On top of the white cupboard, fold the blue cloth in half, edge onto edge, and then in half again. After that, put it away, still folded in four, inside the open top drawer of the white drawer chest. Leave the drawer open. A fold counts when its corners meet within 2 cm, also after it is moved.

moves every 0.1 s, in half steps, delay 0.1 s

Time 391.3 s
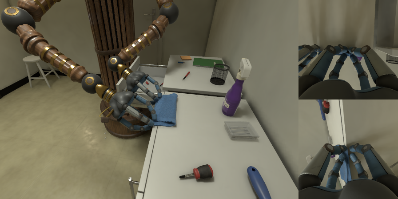C536 R500606355583545467496563577020t500481679i518500679m500521679r477499681e363522423 L508606396574545450513564576012t500514679i516500679m500482679r478499680e529521485

Rt500506500i495500500m500494500r503501498 Lt500495500i494500499m500506499r507501499
Rt500506500i494500500m500494500 Lt500494499i493500499m500507499r509501498
Rt500507499i494500499m500494499 Lt500493499i492499499m501508499r504502498
Rt500508498i493500499m500493499 L500500503t500493500i491499500m501503498
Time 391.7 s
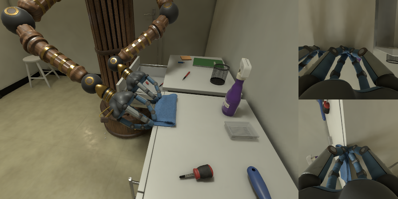C536 R500605355583545467497563577009t500486681i513501680m500514680r477499680e363522423 L508606396574545450513564576006t500510680i512501681m499485681r481497681e528521485

Rt500503498i492499499m500493499 Lt500498498i489499498
Ri490499500m500493500 Lt500484490i476500486m501524486r523503488
Ri489499498m501491500 Lt500472481i460501470m501540473r539503475
Rm501491499 Lt500464473i450501455m502549460r548503462
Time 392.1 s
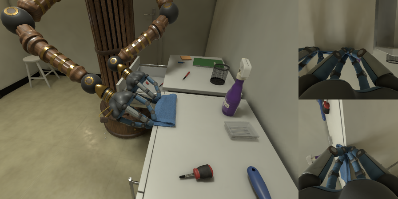C536 R500605355583545467497563577003t500488680i510500684m499510681r477498680e362522423 L508606396574545450513564576002t500509681i509499683m498487680r483497680e528521485

R504500501t500513492i477501485m501480486r520502489 Li451501456
R504498501t500524484i460502470m501465470r536502477 L500498503r541506466
R492486504500500503500t500532477i449502456m501455456r545502465 L491484505502498501500m501547461
R472472506t500529478m501456459r543502467 L477470507i451501457
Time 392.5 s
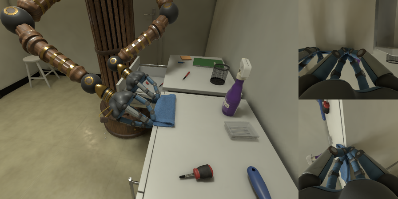C536 R500605355583545467496563577000t500492677i509500682m499507680r481498678e362521423 L507606396574546450512563576001t500508680i509499682m499488680r488494678e528521485

R449464510t500528479 L454460513500500503500m501547461
R430462514 L432460518500500503500e467486487
R418466517502500501500 L421466519e448490485
R412474518 L417474518e439498487
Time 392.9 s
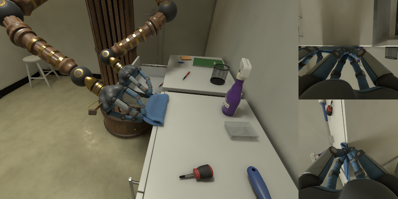C536 R488598358582547467496563578000t500492677i509500682m499507680r482499678e352514425 L496598399573547450511563577001t500508680i509499682m499488680r488494678e526518483

R415474517 L417476518e437500489
R421468517 L422470518e442494490
R439452513 L442454515e463482489
R460440509 L463440512
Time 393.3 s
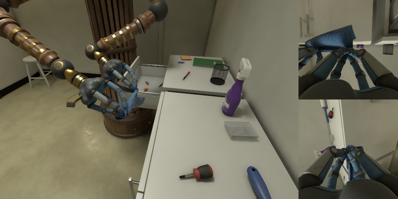C536 R470592362582547467496562578000t500493677i509500682m499507680r482499678e337506431 L478592402573547451511563577001t500508680i509499682m499488680r488494678e513517481

R479442507 L482444506
R490452503 L492456504
R496472502 L498476503
L498490503
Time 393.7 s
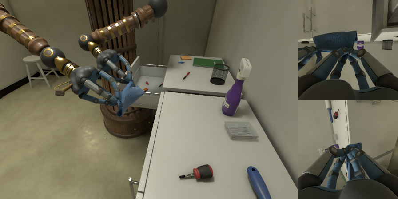C536 R466581362582547467495562578000t500493677i509500682m499507680r482499678e331495432 L474581403573547451511563577001t500508680i509499682m499488680r488494678e512512479

hold
Rt500525481i452500460m501458463r538501471
Rt500520486i459500469m501465472r532501478 L502498504500500500500
Rt500515491i467500478m501473480r524501485
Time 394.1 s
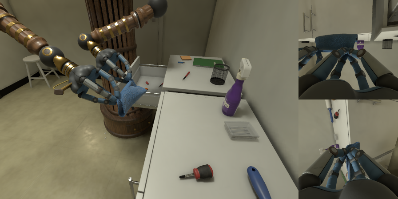C536 R465581362582547467495562578000t500492677i509500682m499507680r482499678e331494432 L474581403573547451511563577001t500508680i509499682m499488680r488494678e512512478

Rt500512493i472500482m501477484r520501489
hold
R499498502r521501488
hold
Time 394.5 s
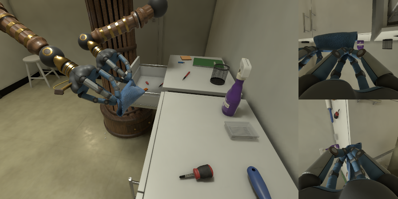C536 R465581362582547467495562578000t500492677i510500683m500509680r481499678e331494432 L474581403573547451511563577001t500508680i509499682m499488680r488494678e512512478

hold
hold
hold
hold
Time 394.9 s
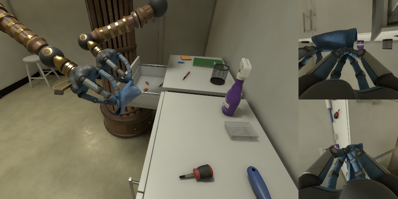C536 R465581362582547467495562578000t500492677i510500683m500509680r481499678e331494432 L474581403573547451511563577001t500508680i509499682m499488680r488494678e512512478

hold
hold
hold
hold
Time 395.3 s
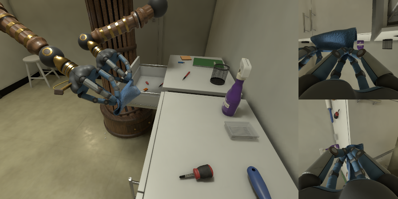C536 R465581362582547467495562578000t500492677i510500683m500509680r481499678e331494432 L474581403573547451511563577001t500508680i509499682m499488680r488494678e512512478

hold
hold
hold
hold
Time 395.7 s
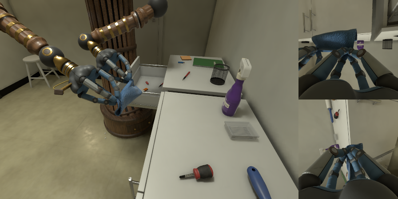C536 R465581362582547467495562578000t500492677i510500683m500509680r481499678e331494432 L474581403573547451511563577001t500508680i509499682m499488680r488494678e512512478

hold
hold
hold
hold
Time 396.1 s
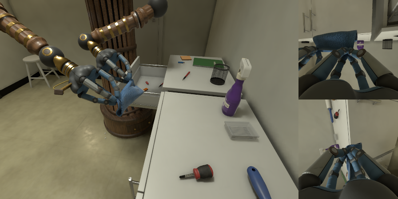C536 R465581362582547467495562578000t500492677i510500683m500509680r481499678e331494432 L474581403573547451511563577001t500508680i509499682m499488680r488494678e512512478

hold
hold
hold
hold
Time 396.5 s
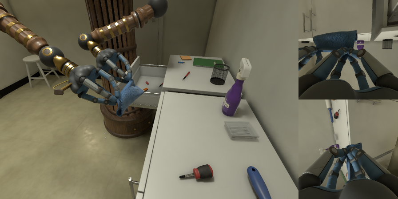C536 R465581362582547467495562578000t500492677i510500683m500509680r481499678e331494432 L474581403573547451511563577001t500508680i509499682m499488680r488494678e512512478

hold
hold
hold
hold
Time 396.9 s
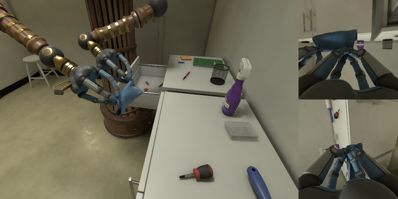C536 R465581362582547467495562578000t500492677i510500683m500509680r481499678e331494432 L474581403573547451511563577001t500508680i509499682m499488680r488494678e512512478

hold
hold
hold
Rt500502499i501500500m500501499r493501500
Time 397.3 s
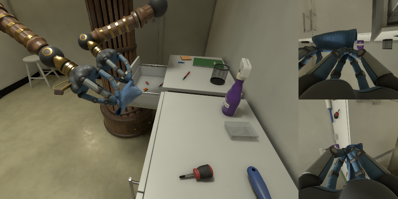C536 R465581362582547467495562578000t500492677i510500683m500509680r481499678e331494432 L474581403573547451511563577001t500508680i509499682m499488680r488494678e512512478

Ri508500502r492501500
Rm500499498r492501500
Ri503499500m501495497r492500500
Ri498499498m501495496r492500499
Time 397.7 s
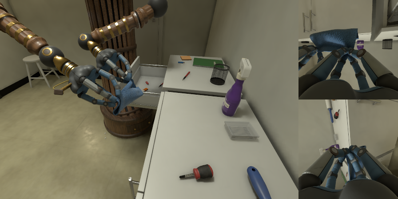C536 R465581362582547467495562578000t500493677i517501684m499510679r473500678e331494432 L474581403573547451511563577001t500508680i509499682m499488680r488494678e512512478

Ri496499497r491500500
Ri495500497r489500501
Ri494500496r491500501
Ri494500496r494500501
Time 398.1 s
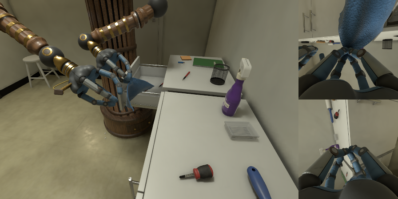C536 R465581362582547467495562578000t500493677i515500682m500510678r462500678e331494432 L474581403573547451511563577001t500508680i509499682m499488680r488494678e512512478

Ri493500495
Ri492500495
Ri491500494
hold
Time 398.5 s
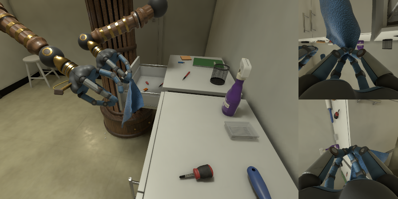C536 R465581362582547467495562578000t500494677i514501681m500510678r458500679e331494432 L474581403573547451511563577001t500508680i509499682m499488680r488494678e512512478

hold
hold
hold
hold
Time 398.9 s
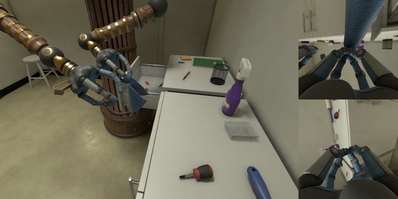C536 R465581362582547467495562578000t500494676i514501680m499510678r458500679e331494432 L474581403573547451511563577001t500508680i509499682m499488680r488494678e512512478

hold
hold
hold
hold
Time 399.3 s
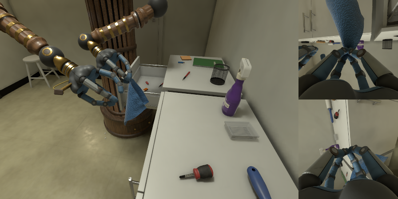C536 R465581362582547467495562578000t500494676i514501680m499510678r458500679e331494432 L474581403573547451511563577001t500508680i509499682m499488680r488494678e512512478

hold
hold
hold
hold
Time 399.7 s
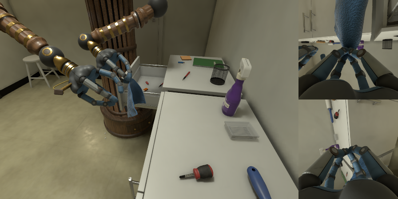C536 R465581362582547467495562578000t500494676i514501680m499510678r458500679e331494432 L474581403573547451511563577001t500508680i509499682m499488680r488494678e512512478

hold
hold
hold
hold
